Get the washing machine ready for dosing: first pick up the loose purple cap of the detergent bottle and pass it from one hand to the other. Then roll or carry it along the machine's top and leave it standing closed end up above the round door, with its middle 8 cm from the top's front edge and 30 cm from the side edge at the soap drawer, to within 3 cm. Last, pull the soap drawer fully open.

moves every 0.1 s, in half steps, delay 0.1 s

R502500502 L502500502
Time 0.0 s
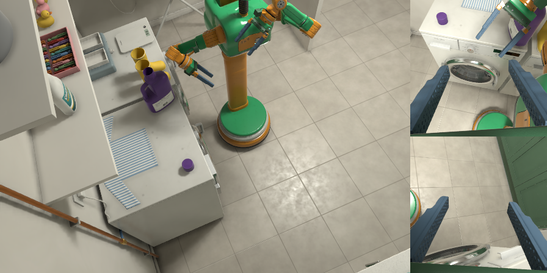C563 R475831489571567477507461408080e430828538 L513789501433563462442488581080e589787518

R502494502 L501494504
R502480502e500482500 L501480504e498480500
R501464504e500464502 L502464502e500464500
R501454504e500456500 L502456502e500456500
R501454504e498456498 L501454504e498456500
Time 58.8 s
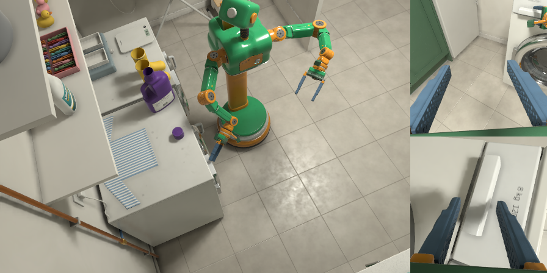C563 R464906414449533420482406473048e466848477 L587861476450541424416500555076e616846572

R493504493
hold
hold
R500498502500500500493
hold
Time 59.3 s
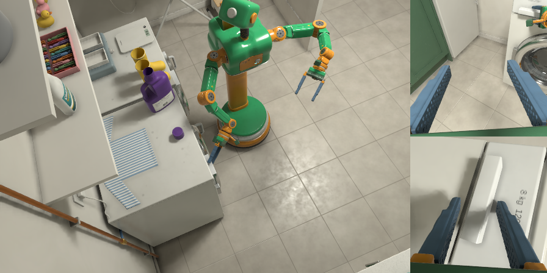C563 R463907411450533420482406472048e466848477 L587861476450541424416500555076e616846572

hold
R500500502500500500493
hold
R498500502498500500493
hold
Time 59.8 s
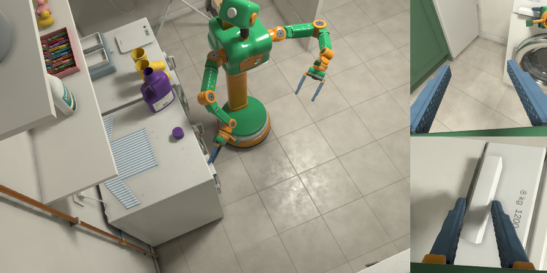C563 R463907411449533420483406472034e466848477 L587861476450541424416500555076e616846572

R498500502500500500493
hold
L498500502
R500502502502500500504
hold
hold
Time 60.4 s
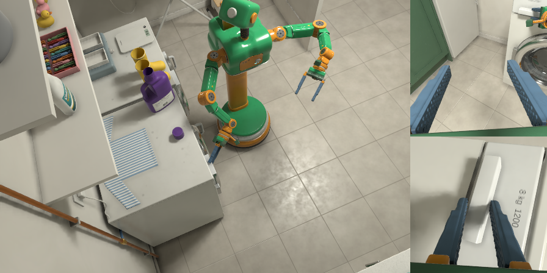C563 R463907411449532420483405473030e466849477 L587861476450541424416500555076e616846572

hold
hold
hold
R498502502
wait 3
R517502508
R536502515
R553500522
R565500527
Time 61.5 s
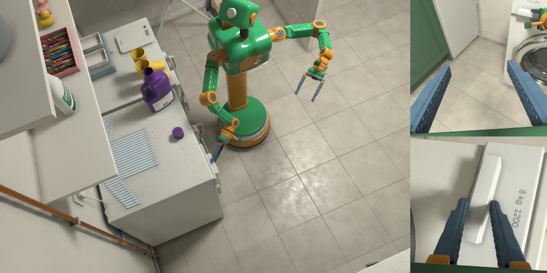C563 R468907413449531420483405474030e468849477 L587861476450541424416500555076e616846572

R574500531502498498500
R580500532
R584500532
R584500532502496498500
R579500529
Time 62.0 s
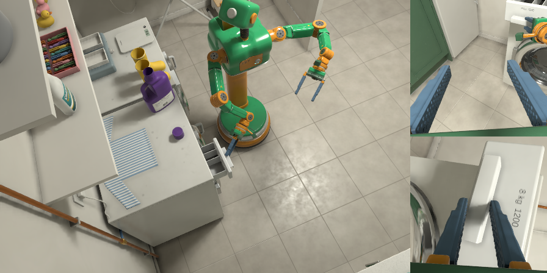C563 R488907422448531421483405474030e481853477 L587861476450541424416500555076e616846572

R573500526502496500500 L500500502
R563500523
R556500520
R548500517
R542498514
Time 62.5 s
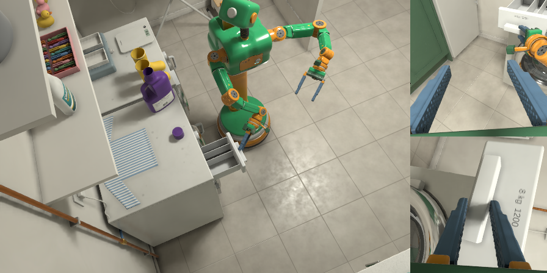C563 R504908429448531421483405474029e495857481 L587861476450541424416500555076e616846572

R533498511
R525498508
R516498502
R512498502500496498500
hold
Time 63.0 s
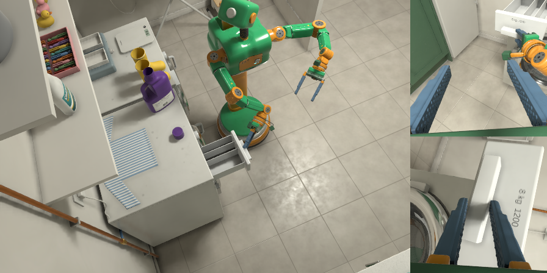C563 R509908431448532421483405473029e501858484 L587861476450541424416500555076e616846572

hold
R506500503500498500527
R500502502500500500500
R494500501
R493498505
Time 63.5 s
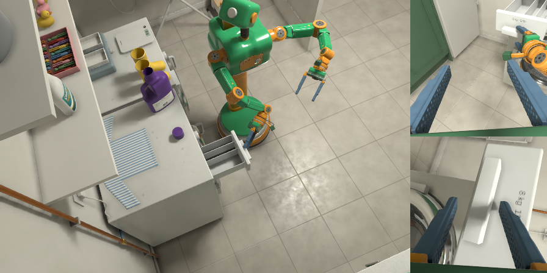C563 R510908431448531420483405474056e501859484 L588861476450541424416500555076e616846572

R505492519500496498500
R517486535501494494500
R522476546504494486500e503464490
R519466549506496483500e500442486
R509464540507498481500e498446488
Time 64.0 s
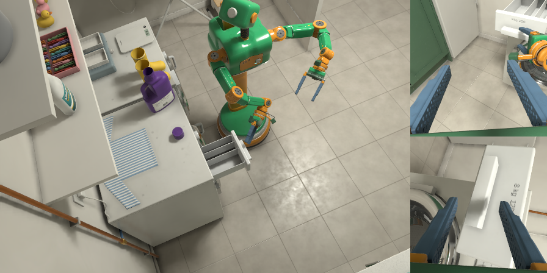C563 R514904438454536419478407471056e500854482 L587861476450541424416500555076e616846572

R500466528507500481500e488456488
R495470520506502485500e483462490
R496476516506502487500e485472492
R497486510e496482497
Re500494500
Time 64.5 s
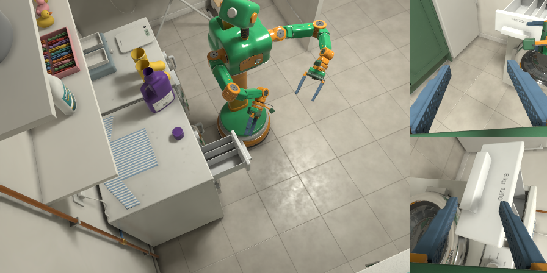C563 R515896445462547420465413466056e496842479 L587861476450541424416500555076e616846572

hold
hold
hold
hold
hold
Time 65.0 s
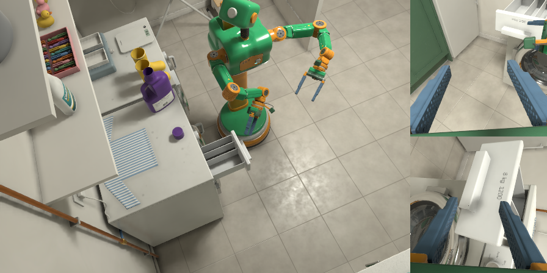C563 R515896445461547421465413466056e497842479 L588861476450541424416500555076e616846572

hold
hold
hold
hold
hold
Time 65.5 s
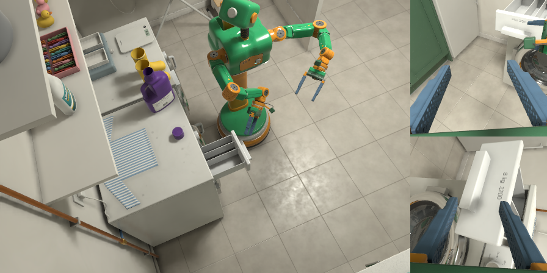C563 R515896445461547421465413466056e497842479 L588861476450541424416500555076e616846572

done
